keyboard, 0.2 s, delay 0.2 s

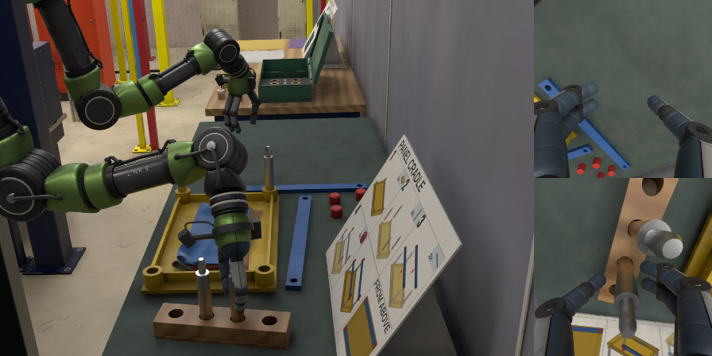R -74 581 850, 0 100 0, -22 0 98, 42, tips 0 -30 145, 12 29 147, -12 29 146. L -86 536 1609, 0 100 0, 61 1 79, 60, tips 0 39 145, 12 -38 146, -12 -38 147. Base. Camera 668, -2 40 92, 100 4 0

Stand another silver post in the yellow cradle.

R> f1 x1
